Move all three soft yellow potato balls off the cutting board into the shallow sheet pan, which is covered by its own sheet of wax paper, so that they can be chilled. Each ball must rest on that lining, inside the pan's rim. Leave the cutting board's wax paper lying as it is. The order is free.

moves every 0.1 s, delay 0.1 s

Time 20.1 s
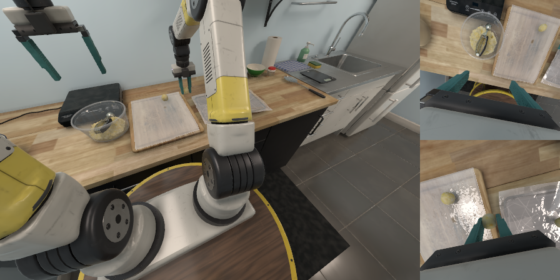C547 R470600435498600506594500535032e507501357 L403544358500600500591500541110e426480273

R535502496500517500500
R534503496500516500500
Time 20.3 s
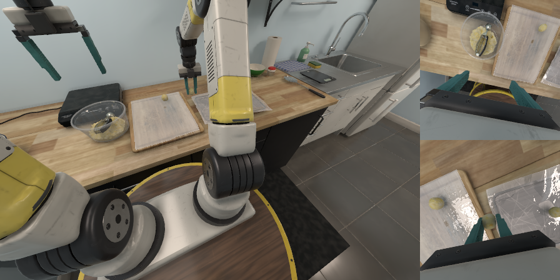C547 R478601435498600507598500522032e510499355 L403544358500600500591500541110e426480273

R534503496500516499500
R535505496500515499500
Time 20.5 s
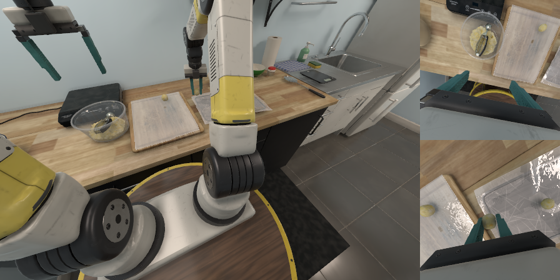C547 R486601434499600507600500509032e512498353 L403544358500600500591500541110e426480273

R534506496500514500500
R534507495500513500500
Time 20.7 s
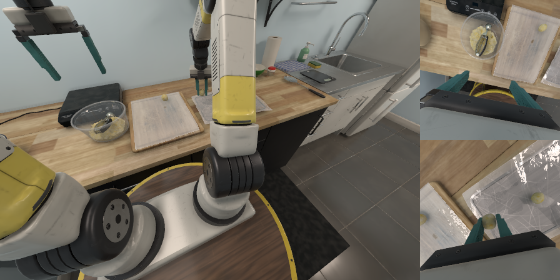C547 R493602434501600507600500497032e514497352 L403544358500600500591500541110e426480273

R534509496500512500500
R532513496500511500500
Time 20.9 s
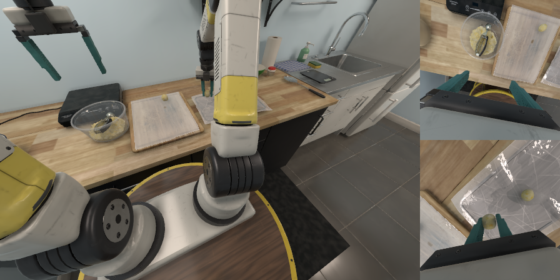C547 R501604433501600507599500487032e516496351 L403544358500600500591500541110e426480273

R529516497500509500500
R523520497500505500500
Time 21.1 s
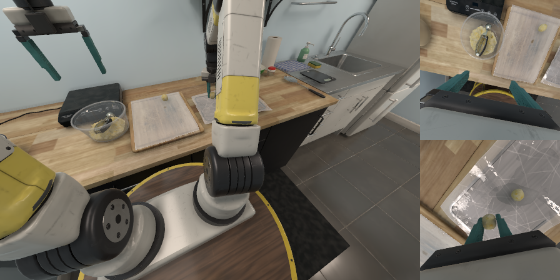C547 R508607432501600507598500478032e518496351 L403544358500600500591500541110e426480273

R517522498
R510521499
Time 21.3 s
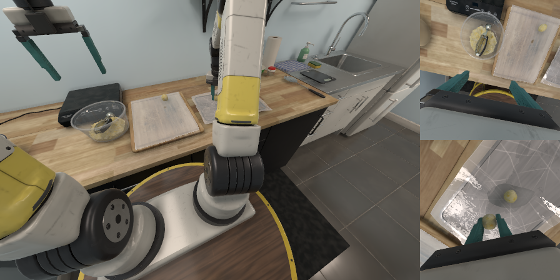C547 R514611432502600506597500474032e520497353 L403544358500600500591500541110e426480273

R505517499
R502512499
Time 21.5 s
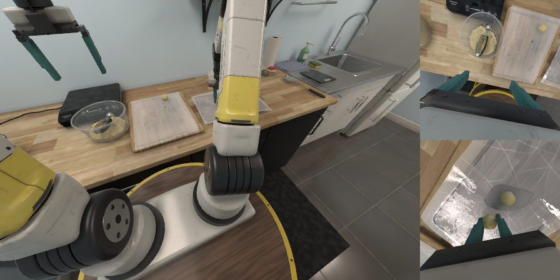C547 R516616432502600506596500474032e521499355 L403544358500600500591500541110e426480273

R501507499
R500503499
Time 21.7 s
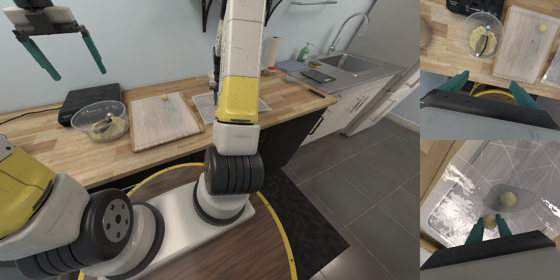C547 R517619432502600506597500474032e521500356 L403544358500600500591500541110e426480273

hold
R500500499
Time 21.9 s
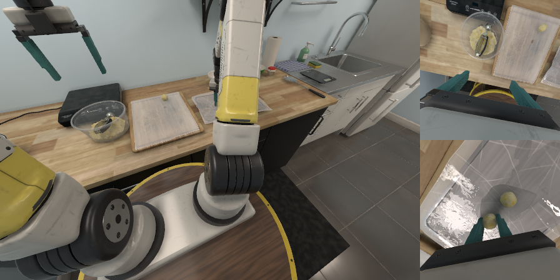C547 R517619432502600506597500474032e521500356 L403544358500600500591500541110e426480273

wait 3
R499500499
hold
R499500499
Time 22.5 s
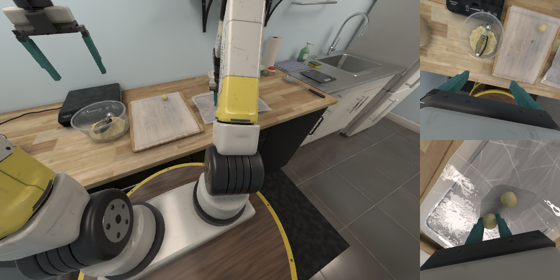C547 R516619432502600506597500474032e520500356 L403544358500600500591500541110e426480273

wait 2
R500500499500501500523
hold
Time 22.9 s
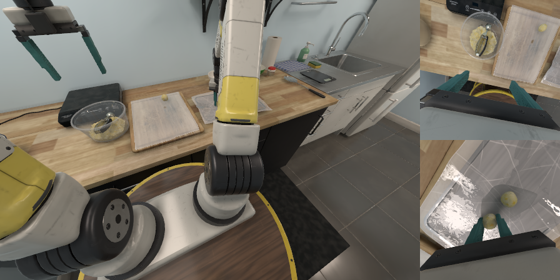C547 R516619432502600506597500474032e520500356 L403544358500600500591500541110e426480273

hold
hold
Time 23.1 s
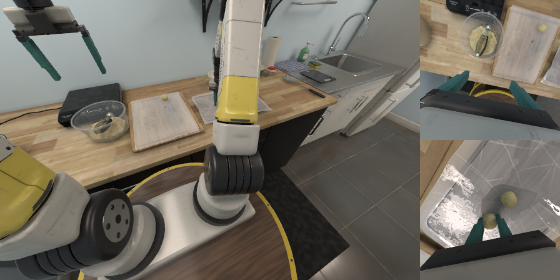C547 R516619432502600506596500473032e520500356 L403544358500600500591500541110e426480273

hold
hold
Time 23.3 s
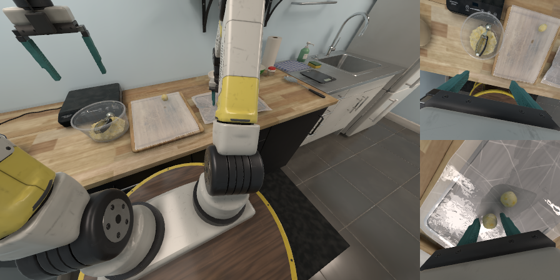C547 R516619432502600506596500473055e520500356 L403544358500600500591500541110e426480273

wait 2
R499490498
R496478498501499500500
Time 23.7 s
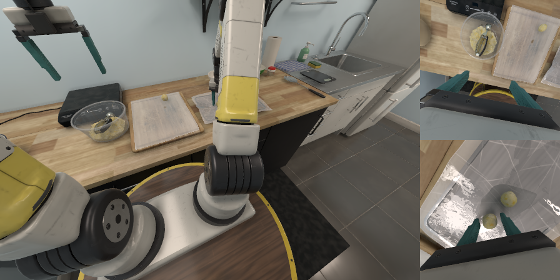C547 R516619432502600506596500473055e520500356 L403544358500600500591500541110e426480273

R488470499500497500500
R479468501499495500500
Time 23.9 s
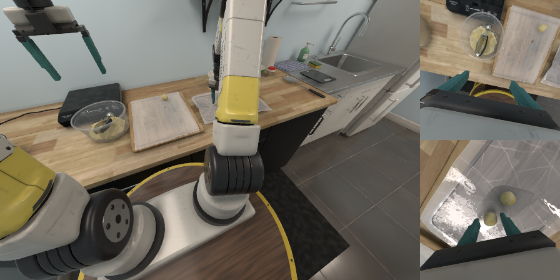C547 R516614432502600507596500474055e520498353 L403544358500600500591500541110e426480273

R468471503499492500500
R458477505499489500500
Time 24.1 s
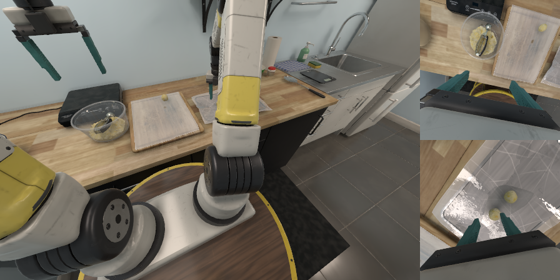C547 R511607432501600506597500477055e519496351 L403544358500600500591500541110e426480273

R453483505499487500500
R451489506499486500500
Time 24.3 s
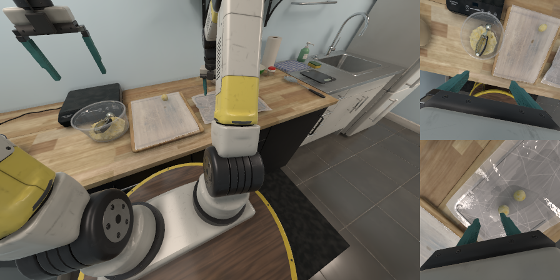C547 R502601433501600506599500486055e516496351 L403544358500600500591500541110e426480273

R449493506499485500500
R449495506498484500500e482514516
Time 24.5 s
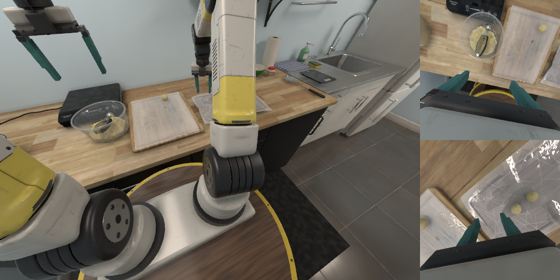C547 R491599435500600505600500496055e512498353 L403544358500600500591500541110e426480273

R449497506498483500500e481517517
R449500506499483500500e478518517
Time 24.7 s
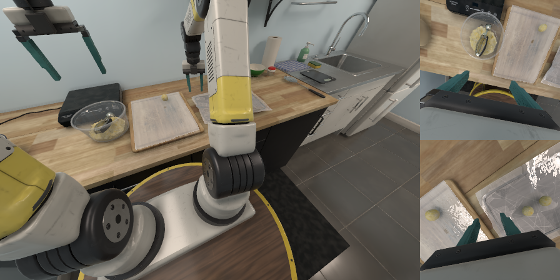C547 R479597437500600503600499509055e508500356 L403544358500600500591500541110e426480273

R449502506499484500500
R449503506499485500500
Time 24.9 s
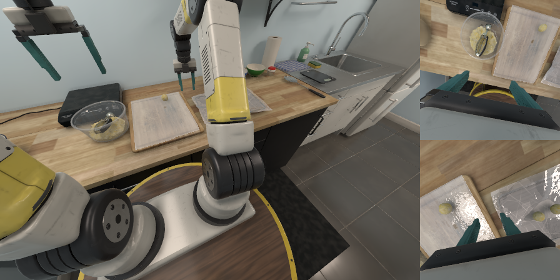C547 R468597438500600502597499522055e504504360 L403544358500600500591500541110e426480273

R450505506499487500500
R452507506500488500500
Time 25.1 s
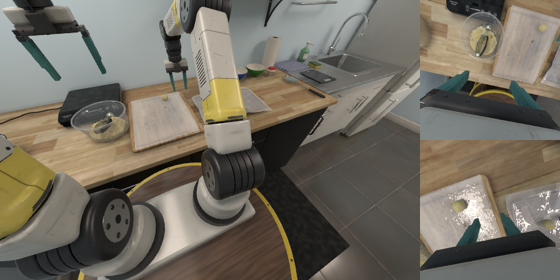C547 R456597440500600501594500534055e498509364 L403544358500600500591500541110e426480273

R459509505500491500500
R466509503500494501500
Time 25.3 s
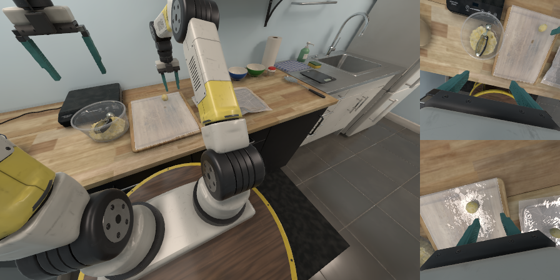C547 R446599441500600500591499542055e491515367 L403544358500600500591500541110e426480273

R475508502500496501500
R484506501
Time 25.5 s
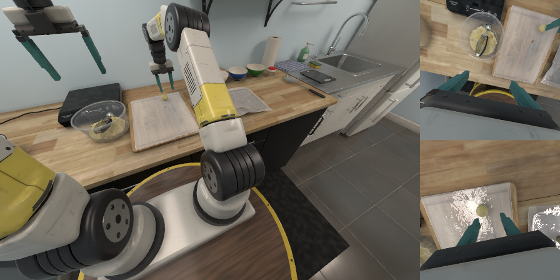C547 R438601442500600500588500547055e486521369 L403544358500600500591500541110e426480273

R492503500
R498501500
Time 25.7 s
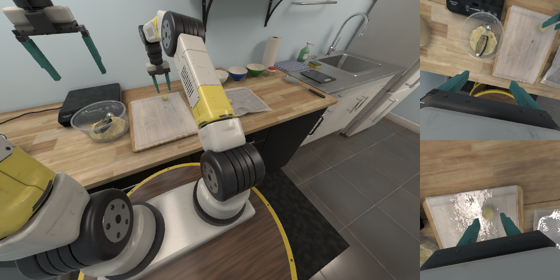C547 R434602443500600500588500548055e483524370 L403544358500600500591500541110e426480273

hold
hold
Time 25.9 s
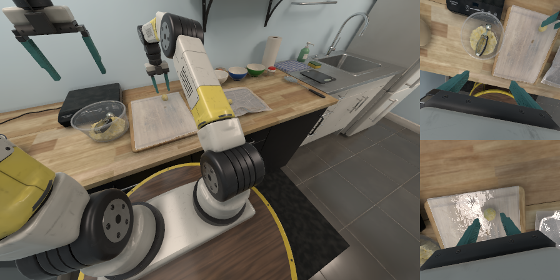C547 R433602443500600500588500548055e482524370 L403544358500600500591500541110e426480273

hold
hold
R502500498
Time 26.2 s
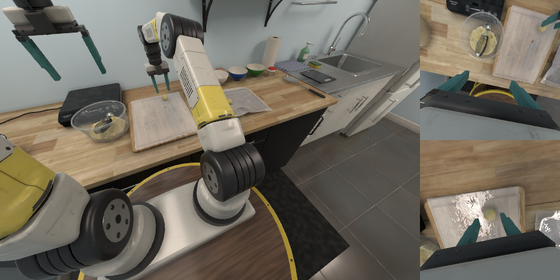C547 R433602443500600500588500548055e482525370 L403544358500600500591500541110e426480273

hold
R502501499
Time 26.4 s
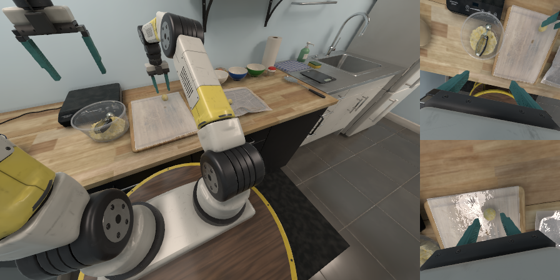C547 R433602443500600500588500548055e482524370 L403544358500600500591500541110e426480273

R501501499
hold
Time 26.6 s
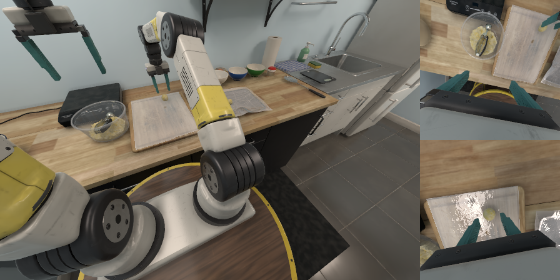C547 R433602443500600500588500548055e482524370 L403544358500600500591500541110e426480273

hold
R500510499500500500497
R500520500
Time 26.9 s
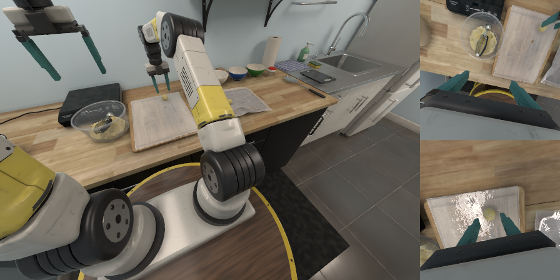C547 R433603443500600500588500548055e482524370 L403544358500600500591500541110e426480273

R500525500
R500525499500500500497
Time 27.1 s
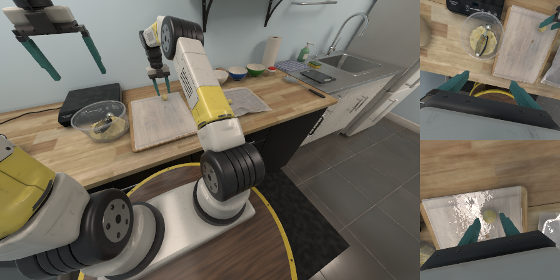C547 R433608444500600500588500548052e482526371 L403544358500600500591500541110e426480273

R500521499
R501514499501500500497
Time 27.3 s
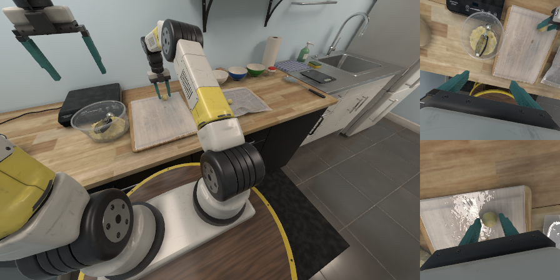C547 R433613443500600499588500548049e482527372 L403544358500600500591500541110e426480273

R501507498
hold
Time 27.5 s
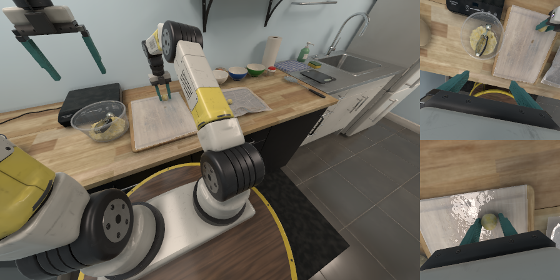C547 R433616443500600500588500548046e482528372 L403544358500600500591500541110e426480273

hold
hold
R501500499500500500497
